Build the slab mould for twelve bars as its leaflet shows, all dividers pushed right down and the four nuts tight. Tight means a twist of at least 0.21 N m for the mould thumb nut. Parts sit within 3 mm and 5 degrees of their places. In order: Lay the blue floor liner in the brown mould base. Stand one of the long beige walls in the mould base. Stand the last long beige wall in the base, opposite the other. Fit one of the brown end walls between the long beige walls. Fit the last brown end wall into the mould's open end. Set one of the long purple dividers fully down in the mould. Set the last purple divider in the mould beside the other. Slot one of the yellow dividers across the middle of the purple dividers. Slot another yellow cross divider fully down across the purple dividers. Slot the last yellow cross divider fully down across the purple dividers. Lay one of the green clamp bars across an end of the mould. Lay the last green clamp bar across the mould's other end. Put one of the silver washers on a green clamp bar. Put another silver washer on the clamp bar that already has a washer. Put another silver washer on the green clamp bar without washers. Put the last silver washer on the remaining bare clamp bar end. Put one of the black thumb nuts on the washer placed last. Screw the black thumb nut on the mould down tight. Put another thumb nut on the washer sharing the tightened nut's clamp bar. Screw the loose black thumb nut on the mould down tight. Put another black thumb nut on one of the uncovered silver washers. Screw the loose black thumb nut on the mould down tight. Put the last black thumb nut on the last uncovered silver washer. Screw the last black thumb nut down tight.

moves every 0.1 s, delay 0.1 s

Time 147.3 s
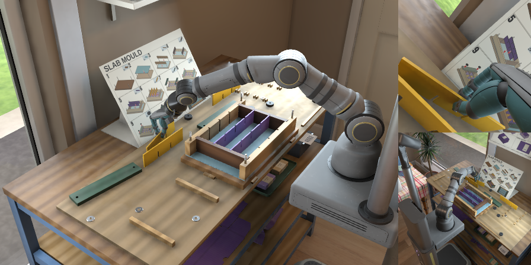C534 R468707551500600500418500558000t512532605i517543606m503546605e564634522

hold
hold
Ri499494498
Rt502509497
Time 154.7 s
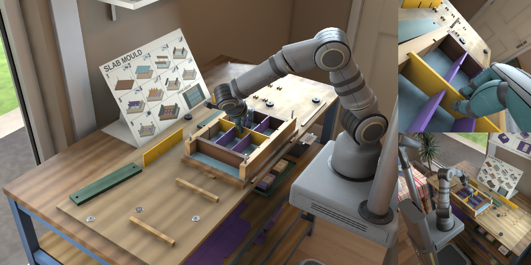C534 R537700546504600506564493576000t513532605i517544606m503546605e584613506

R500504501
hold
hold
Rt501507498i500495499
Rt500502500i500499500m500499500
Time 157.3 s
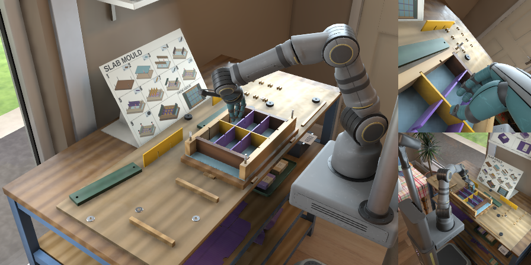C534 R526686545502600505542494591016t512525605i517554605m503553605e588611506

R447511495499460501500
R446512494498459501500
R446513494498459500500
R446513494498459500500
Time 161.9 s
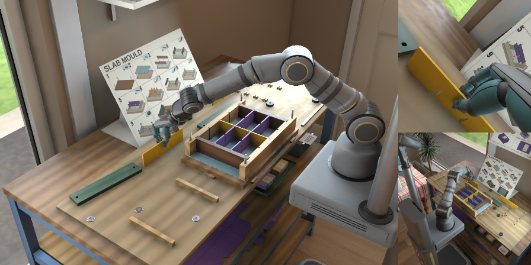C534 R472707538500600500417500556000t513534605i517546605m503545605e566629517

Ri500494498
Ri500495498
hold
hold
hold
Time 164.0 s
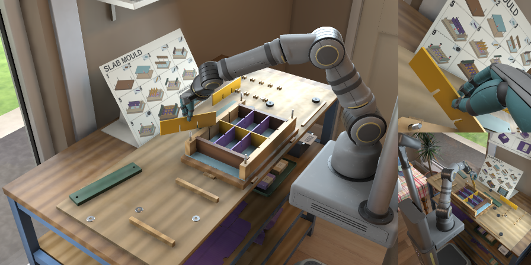C534 R498685545499600500458500591000t515534605i518547605m503545605e585612511

R568497519500541499500
R567497519500541499500
R567497519500541499500
R566498519500540499500
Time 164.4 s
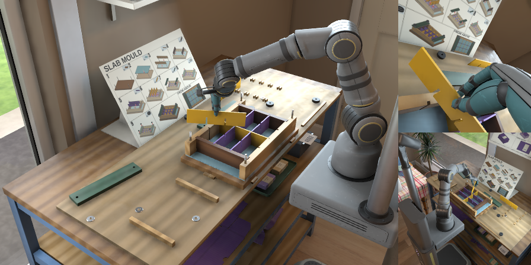C534 R517684551499600500498500600000t515534605i518547605m503545605e592609510

R565499519500539499500
R558500517500535499500
R549502514500529499500
R534504510500521499500
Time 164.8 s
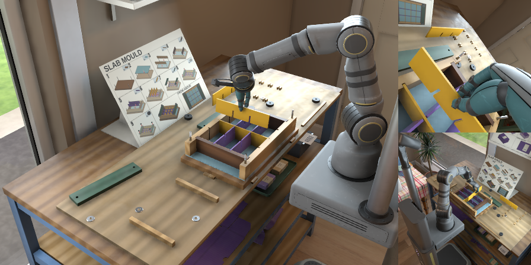C534 R540684557499600500543501590000t515534605i518547605m503545605e601606511

R522505507500513499500
R511503504500507499500
hold
R501500501500501499500
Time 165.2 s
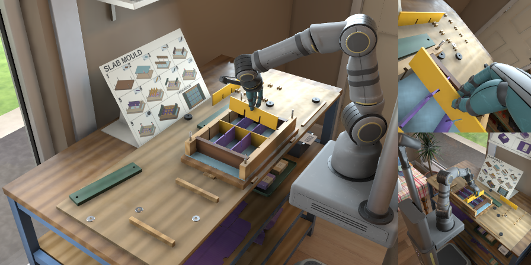C534 R546685558499600500554500584000t515534605i518547605m503545605e602606512

hold
hold
R499499501501497499500
R499497500502495498500
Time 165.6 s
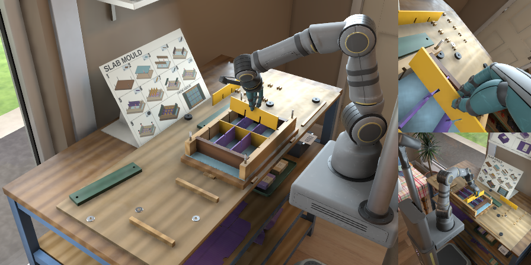C534 R546686558500600500553500585000t515534605i518547605m503545605e601606512

R499496500502493498500
R499496499502493498500
R499499500502494498500
R500502500
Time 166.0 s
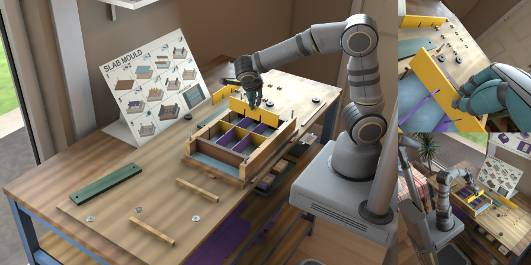C534 R545684558502600503546496588000t515534605i518547605m503545605e602606511

R500505501
R500505501
R500505501
R500504501
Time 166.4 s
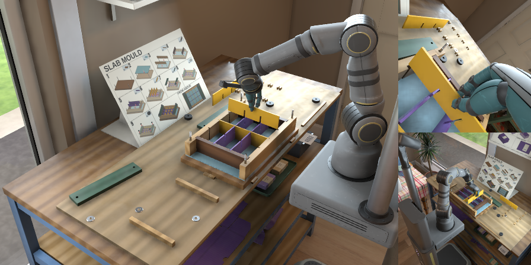C534 R545686558503600504545495589000t515534605i518547605m503545605e602606511

R501503500
R502502500
R501502500499500500500
R501503501
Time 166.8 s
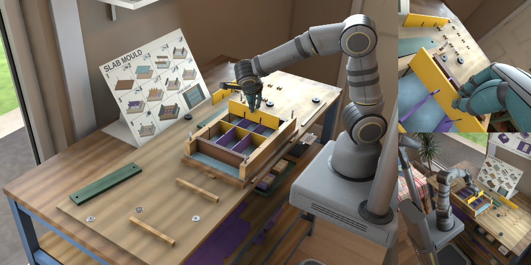C534 R546687558503600503545495589000t515534605i518547605m503545605e601606511

R500503501498500499500
R499503502499500498500
R499502501
hold
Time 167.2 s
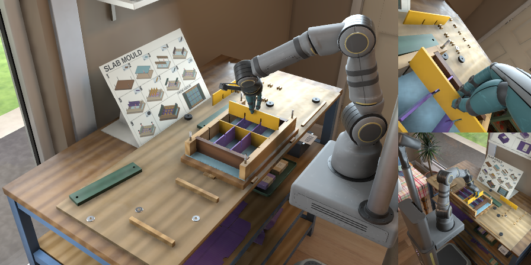C534 R546688558505600502545496589000t515534605i518547605m503545605e600606511

R500501501499500500500
R500500501
hold
hold
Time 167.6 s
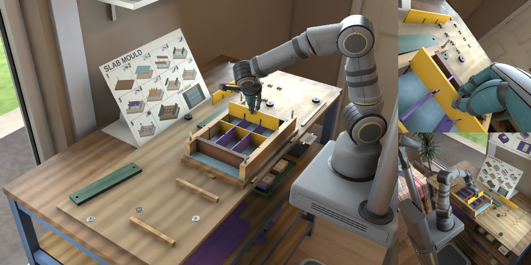C534 R545688558505600501545497589000t515534605i518547605m503545605e600606511

R500503501
R500507501
R500510501
R500511501
R500511500
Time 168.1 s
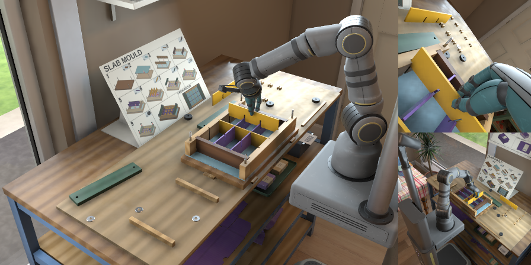C534 R545691558505600501545497589000t515534605i518547605m503545605e598607511

R500510500
R501512500
R501513501
R501514501
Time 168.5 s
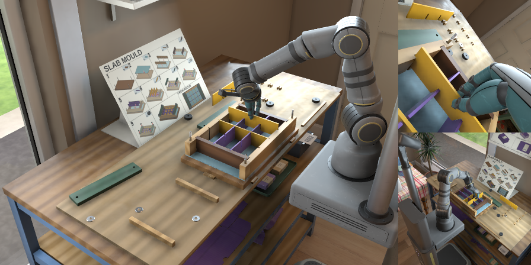C534 R545695558505600501545497589000t515534605i518547605m503545605e596607511

R500512501
R500510501
R500507501
R500504501
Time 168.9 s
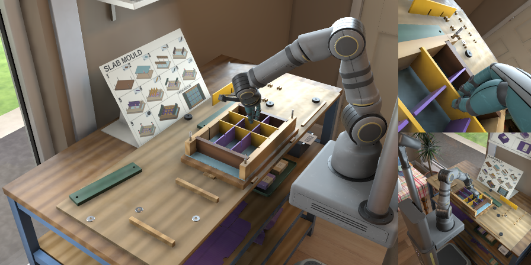C534 R545699558505600501545497589000t515534605i518547605m503545605e594608511

hold
hold
Rt500507498i500496499m500497499
Rt500502499i500499499m500499499
Rt500499500i500501500m500501500
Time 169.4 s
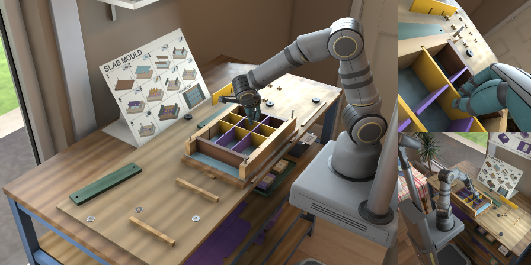C534 R545699558505600501545497589000t515534605i518547606m503545605e594608511

Rt500499500i500501500m500502500
Rt500498500i500502500m500502500
Rt500498500i500503500m500503500
Rt500494500i500506500m500506500
Rt499493500m500506500
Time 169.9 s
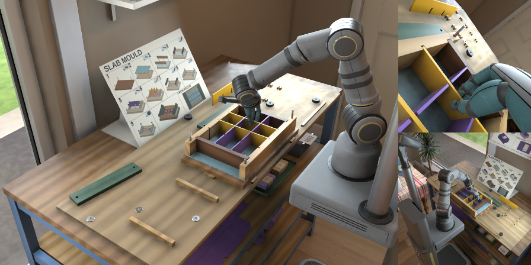C534 R545699558505600501545497589005t515531605i518550605m503548605e594608511

Ri500503500
Rt498497500
hold
hold
hold
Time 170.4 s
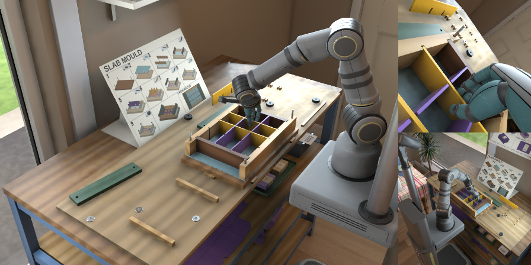C534 R545699558505600501545497589016t513525605i518554605m503553605e594608511

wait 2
R500495501
R500489501
R500479501
R500470503500499500500
R498466509500495500500
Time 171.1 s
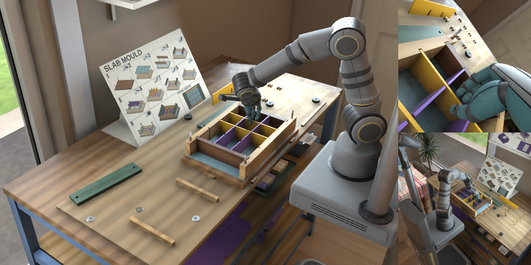C534 R545695558505600501545497589016t513525605i518554605m503553605e597607511

R496467519500490500500
R493475533500482500500
R490485546500475501500
R488494556500469501500
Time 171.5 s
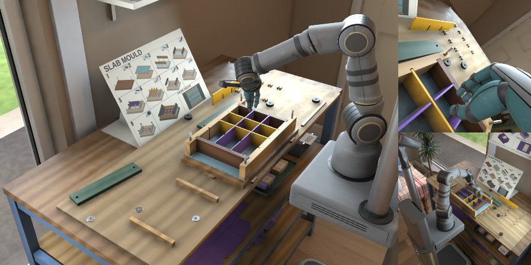C534 R544686563504600502536497593016t513525605i518554605m503553605e601606512

R487499562499466502500
R486502565499464501500
R485502566499463502500
R485503567500463502500
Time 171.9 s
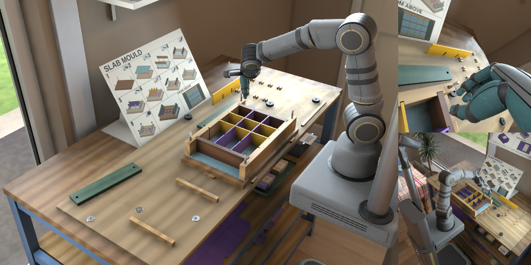C534 R539685585503600501495499600016t513525605i518554605m503553605e599607517

R485502568500463502500
R485503568500463502500
R485503568500463502500
R486504567499464502500
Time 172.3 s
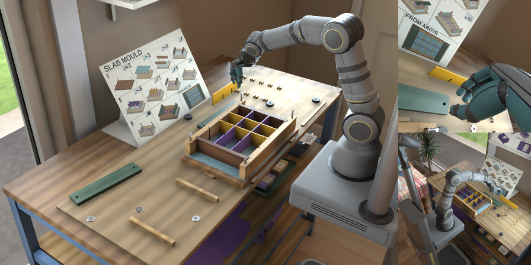C534 R534686607502600501454500589016t513525605i518554605m503553605e594612531

R486505564499466502500
R489511555499470503500
R491518544499476503500
R494526529500484502500
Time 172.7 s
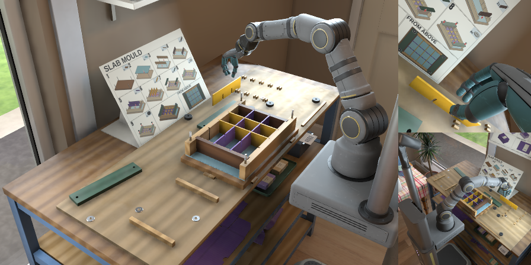C534 R530687625502600500427501568016t513525605i518554605m503553605e595621548

R496529516500491501500
R498526506500496501500
R500519502
R500511500
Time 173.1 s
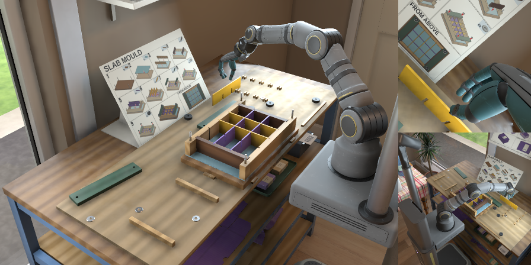C534 R529697633500600500417500556016t513525605i518554605m503553605e595632558

hold
hold
hold
R500500500
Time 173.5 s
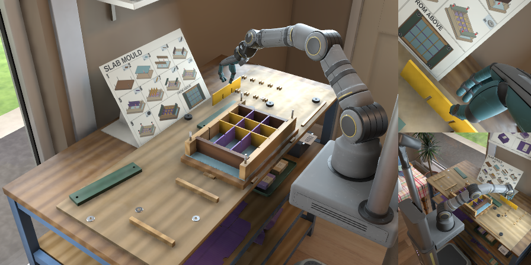C534 R528699633500600500417500556016t513525605i518554605m503553605e595632558

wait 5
R500502499
R500505500
R500512500
R500518500
R500520500
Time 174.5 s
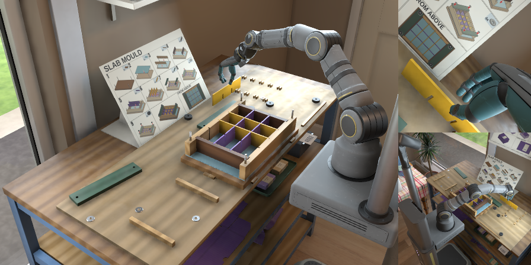C534 R528700632500600500417500556016t513525605i518554605m503553605e595632558

R500518500
R501512500
hold
hold
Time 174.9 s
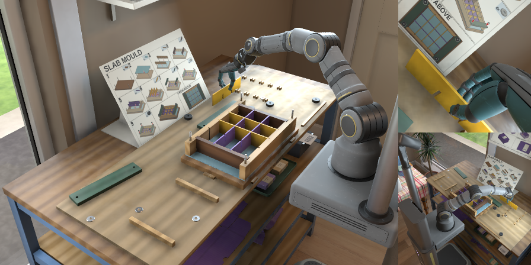C534 R528707632500600500417500556016t513525605i518554605m503553605e595635560

hold
Rt500505500i500497500m500497500
Rt500507500i500495500m500495500
Ri500495500
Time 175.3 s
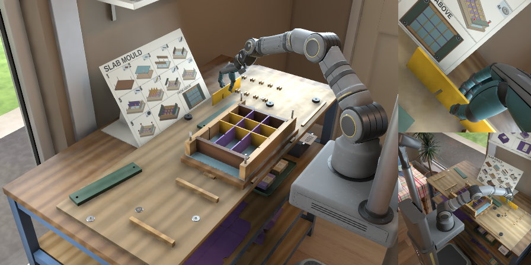C534 R529707632500600500417500556013t513527605i518553606m503552605e595635560

Rt500506500i500494500m500495500
Rt500506500i500494500m500495500
Ri500494500m500495500
Rt500503499i500498499
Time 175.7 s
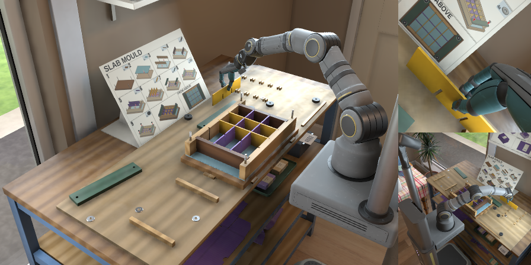C534 R529707632500600500417500556001t513533606i518547606m503546606e595634560

Rt501507497i500496498m500499499
Rt501512495i499494497m501498498
Rt501513495i499493497
Rt501511496
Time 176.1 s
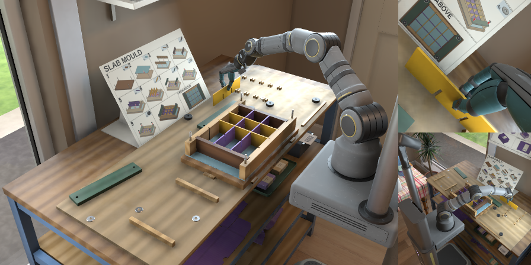C534 R529707632500600500417500556000t513534605i518546606m504546605e595635560

Rm500496498
hold
hold
Ri500495498
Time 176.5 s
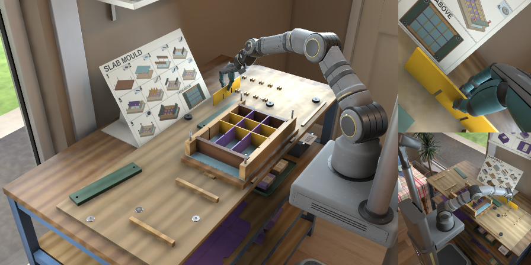C534 R529707632500600500417500556000t513534605i518546605m503546605e595635560

Rt502510496
hold
Rt502510497
hold
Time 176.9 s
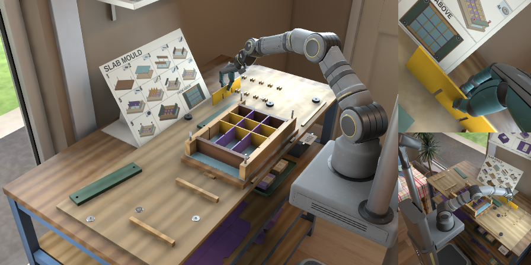C534 R529707632500600500417500556000t513534604i518547606m503546605e595635560

hold
hold
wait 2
R500498500
R500494500
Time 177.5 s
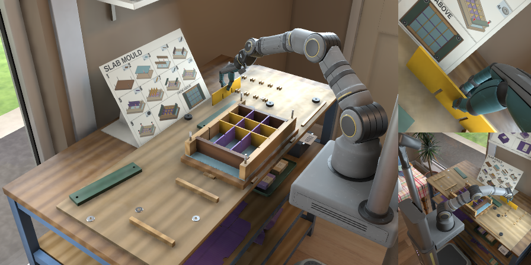C534 R529707632500600500417500556000t513534605i518547606m503546605e595634560

R500487500
R500479500
R500474500
R500473500
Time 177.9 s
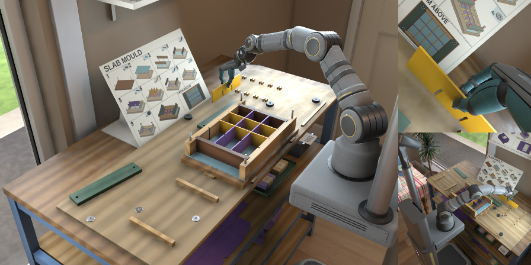C534 R529701632500600500417500556000t513534605i518547606m503546605e595633559

R500481500
R500490500
hold
hold
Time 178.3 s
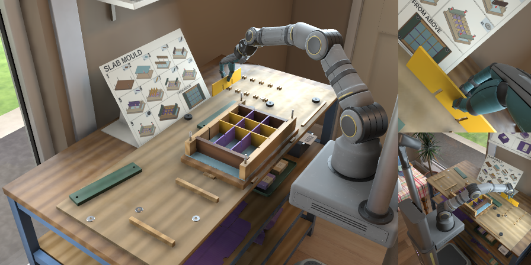C534 R529697632500600500417500556000t513534605i518547606m503546605e595631558

hold
B500501500
B500507500
B500519500
B500533500
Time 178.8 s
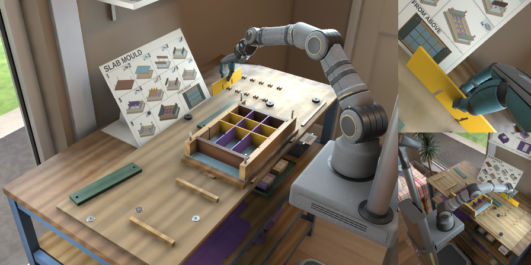C534 R528697631500600500417500556000t513534605i518547606m503546605e593631555

B500546501
B500555501
B500562501
B500566500
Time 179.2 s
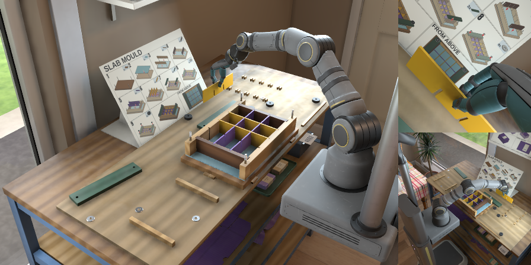C534 R518697618500600500417500556000t513534605i518547606m503546605e584631543

B500566500
B500562501
B500555501
B500545500
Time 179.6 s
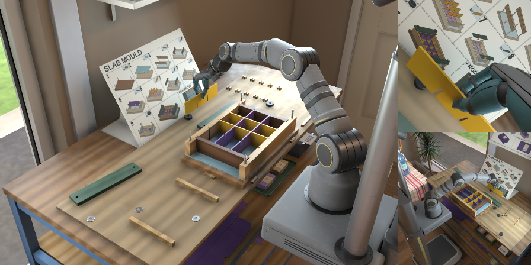C534 R500697594500600500417500556000t513534605i518547606m503546605e565631518

B500533500
B500520500
hold
hold
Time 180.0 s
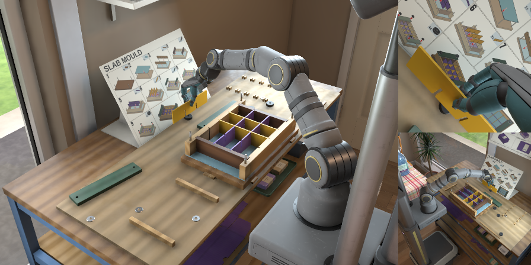C534 R492697584500600500417500556000t513534605i518547606m503546605e560631510

hold
hold
hold
R500495500
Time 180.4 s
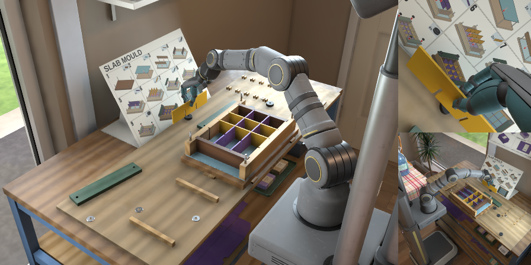C534 R493697585500600500417500556000t513534605i518547606m503546605e560631510

R501489500
R502481497500497500500
R505476493500494500500
R511476485500486500500
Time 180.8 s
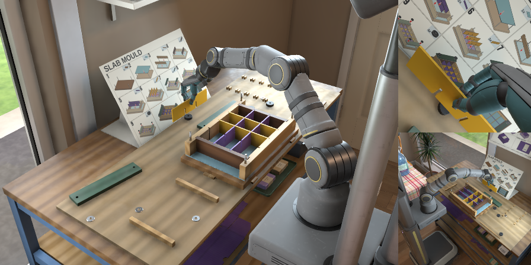C534 R493693584500600500416500555000t513534605i518547606m503546605e561629509

R517479477500479500500
R523486468500471500500
R527492462500465500500
R530496457499462500500
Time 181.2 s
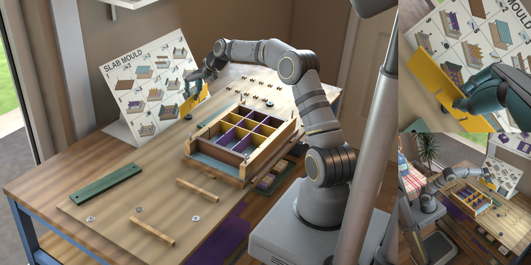C534 R498687578500600501407500537000t513535605i518547606m503546605e567625507

R531498456499460500500
R531498455499460500500
R531499455499459500500
R531499455499459500500
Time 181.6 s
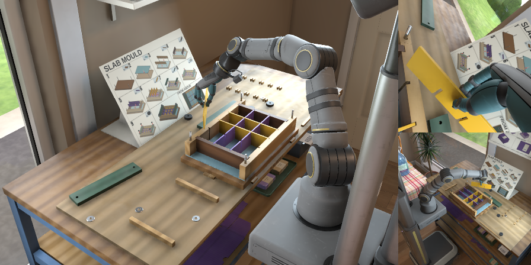C534 R509686562500600501401500488000t513535605i518547606m503546605e578620504

R531499455499459500500
R531499456499460500500
R530499456499460499500
R528499459499463499500
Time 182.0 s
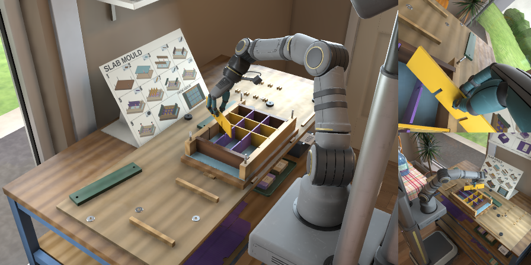C534 R519686547499600501417500445000t513535605i518547606m503546605e582617501

R525500464499467499500
R519500473499475500500
R514500481499483500500
R507500489499490500500
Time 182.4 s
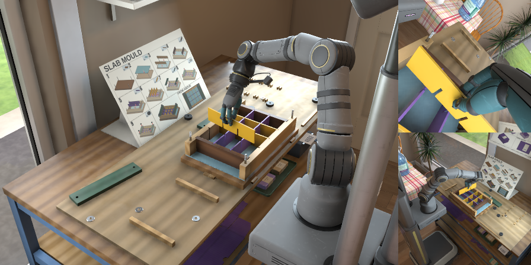C534 R527686535499600501441500419000t513535605i518547606m503546605e583615498

hold
R501500499
hold
hold
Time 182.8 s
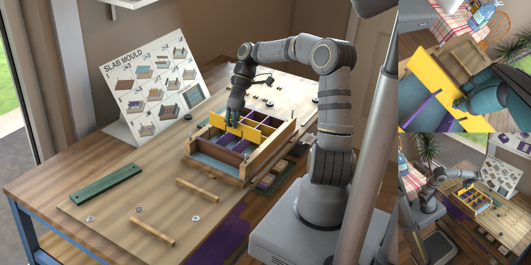C534 R528686533499600500446500416000t513535605i518547606m503546605e583614497

R499501502498499502500
R498503503497498504500
R498504503497498504500
R499505502
R500505500
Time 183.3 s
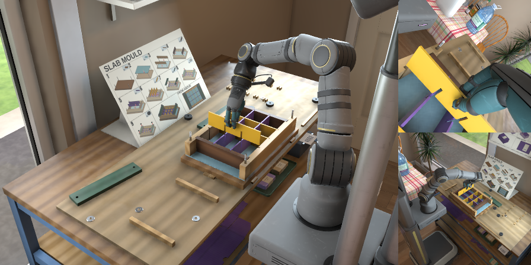C534 R528687534496600497448495415000t513535605i518547606m503546605e584616500

R500505500
R500505500
R500504500
R501503500
